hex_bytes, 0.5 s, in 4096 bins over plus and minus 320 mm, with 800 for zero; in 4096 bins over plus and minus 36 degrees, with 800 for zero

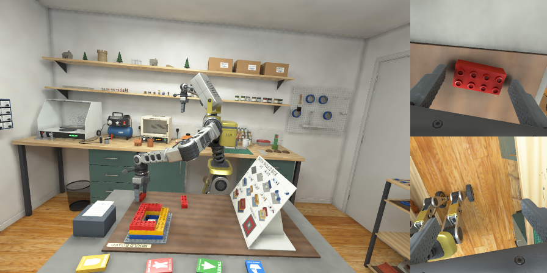R -192 96 1676, 0 100 0, -1 0 100, 110. L -312 526 941, 0 100 0, 10 0 100, 85. Base. Camera 1379, 1 18 98, 100 -7 0

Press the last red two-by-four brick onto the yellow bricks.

8008008008008008000008017FF81C8008007E5986800800800
